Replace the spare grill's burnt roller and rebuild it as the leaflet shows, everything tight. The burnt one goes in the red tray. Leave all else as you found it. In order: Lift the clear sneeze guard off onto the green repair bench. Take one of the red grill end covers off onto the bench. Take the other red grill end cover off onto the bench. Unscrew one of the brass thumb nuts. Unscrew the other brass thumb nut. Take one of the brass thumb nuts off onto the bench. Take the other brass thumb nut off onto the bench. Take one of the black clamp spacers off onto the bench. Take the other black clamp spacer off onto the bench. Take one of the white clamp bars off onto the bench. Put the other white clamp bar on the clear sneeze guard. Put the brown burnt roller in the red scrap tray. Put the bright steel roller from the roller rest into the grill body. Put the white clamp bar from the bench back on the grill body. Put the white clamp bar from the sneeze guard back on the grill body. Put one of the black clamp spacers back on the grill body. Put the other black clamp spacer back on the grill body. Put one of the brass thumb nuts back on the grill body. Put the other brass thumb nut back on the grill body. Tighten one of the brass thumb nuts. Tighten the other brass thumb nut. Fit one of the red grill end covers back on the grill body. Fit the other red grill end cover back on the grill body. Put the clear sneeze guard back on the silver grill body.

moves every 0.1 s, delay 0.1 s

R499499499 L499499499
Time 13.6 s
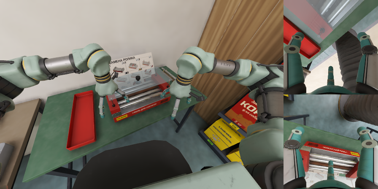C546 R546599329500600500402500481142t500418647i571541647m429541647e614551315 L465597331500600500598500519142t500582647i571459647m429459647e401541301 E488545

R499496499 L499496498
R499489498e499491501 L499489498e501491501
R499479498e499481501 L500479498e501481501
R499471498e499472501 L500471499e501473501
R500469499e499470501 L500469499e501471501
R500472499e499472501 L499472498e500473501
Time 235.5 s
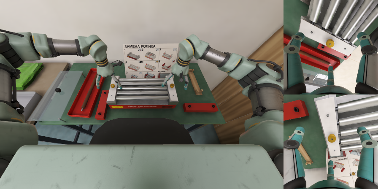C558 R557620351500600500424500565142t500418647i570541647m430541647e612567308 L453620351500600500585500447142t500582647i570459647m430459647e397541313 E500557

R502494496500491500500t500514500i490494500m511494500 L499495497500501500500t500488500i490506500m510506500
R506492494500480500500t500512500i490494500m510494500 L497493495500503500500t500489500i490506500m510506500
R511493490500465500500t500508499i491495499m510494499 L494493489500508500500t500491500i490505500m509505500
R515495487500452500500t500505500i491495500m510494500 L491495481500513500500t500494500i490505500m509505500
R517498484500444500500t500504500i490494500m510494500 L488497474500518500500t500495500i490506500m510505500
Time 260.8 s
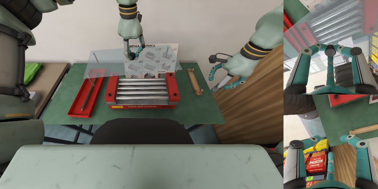C558 R587584316499600499571501570060t500462647i533519647m467519647e640529269 L496571352500600500600500509023t500518645i517490645m482489646e432516321 E500557

L515559499
L503562499501502499500
L498552499
L498538498
L500520497
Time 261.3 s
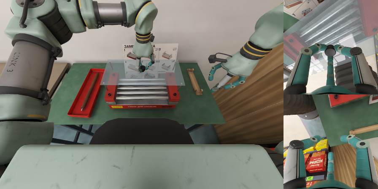C558 R587584316499600499571501570060t500462647i533519647m467519647e639529269 L505593352500600501600500499023t500518645i517490646m482489646e439529326 E500557

hold
hold
Lt500467477i459521464m541524461
hold
hold
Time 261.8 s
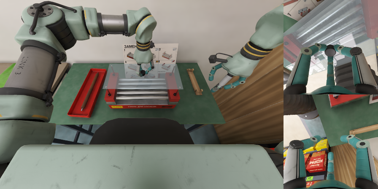C558 R587584316499600500571501570060t500462647i533519647m467519647e639529269 L505599351500600501600500499023t500518645i517489646m482489646e438533327 E500557

hold
hold
L497497498
hold
hold
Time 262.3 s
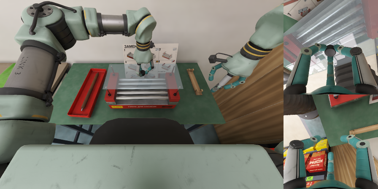C558 R587584316499600499571501570060t500462647i533519647m467519647e639529269 L505599351500600501600500499023t500518645i517489646m482488646e438533327 E500557

hold
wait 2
L499499499499500500500
L499501500499499501500
L499503500
L499504499499499501500
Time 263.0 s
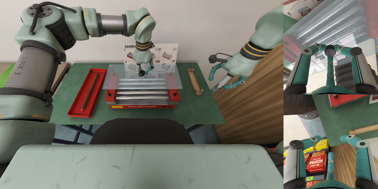C558 R587584316499600499571501570060t500462647i533519647m467519647e639529269 L505599352500600500600500500023t500518645i517489646m482488646e438533327 E500557

L499504499
L499503498
L498503498
hold
hold
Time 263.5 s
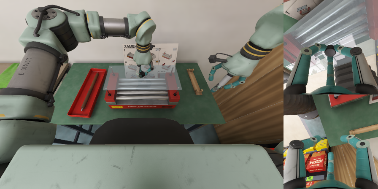C558 R587584316499600499571501570060t500462647i533519647m467519647e639529269 L505602352499600499600501500023t500518645i517489646m482488646e439535327 E500557

L499498499
hold
Li459521463m542524460
hold
L499499499t500479489i472514482m529517480
Lt500496499i494503498m506503498
Lt500501500i501500500m499500500
Lt500502500i502499500m498499500
Lt500503499i502499499m498499499
Lt500506500i505497500m496498500
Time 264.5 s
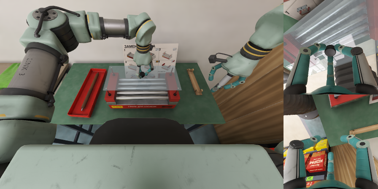C558 R587584316499600500571501570060t500462647i533519647m467519647e639529269 L505603352499600499600501500029t500521646i519488646m480487647e439535328 E500557

Lt500513500i512494500m489495500
Lt500512501i510495501m491496500
hold
Lm498499500
Li501500500
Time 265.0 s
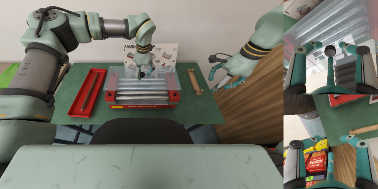C558 R587584316499600499571501570060t500462647i533519647m467519647e639529269 L505603352499600499600501500053t500534646i530482647m470482646e439535328 E500557

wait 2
L499484498
L496471497t500505500i504498500m496498500e498486497
L484463489t500513500i511494500m489494500e485480494
L468466478t500517500i515492500m485492500e467482491
L452474468i512493500
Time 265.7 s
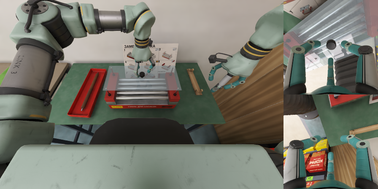C558 R587584316499600499571501570060t500462647i533519647m467519647e639529269 L502595350499600499600501500068t500543647i536479647m464479647e437531326 E500557

L442482462
L437488459500500500500
L437489458
L437490458
L437490457
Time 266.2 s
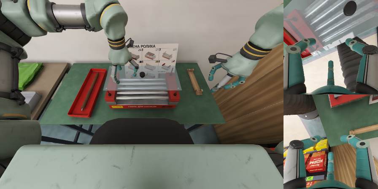C558 R587584316499600499571501570060t500462647i533519647m467519647e640529269 L479588335500600500600500500088t500552646i545474647m455474647e413527319 E500557

L437490457
L436490457
L436490458
L437491458500500500500
L440491460
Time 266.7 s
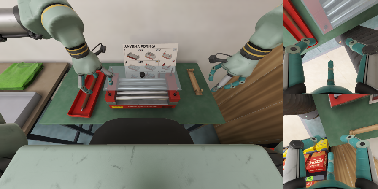C558 R587584316499600500571501570060t500462647i533519647m467519647e640530269 L452584318500600500600500500088t500552646i545474647m455474646e387526301 E500557

L446492463
L458493471
L470495479
L483496488
hold
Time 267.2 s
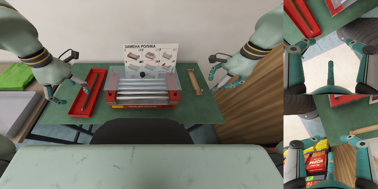C558 R587584316499600500571501570060t500462647i533519647m467519647e640530270 L433581306500600501600500500088t500552646i545474647m455474646e370529279 E500557

hold
hold
hold
L500499498
hold
hold
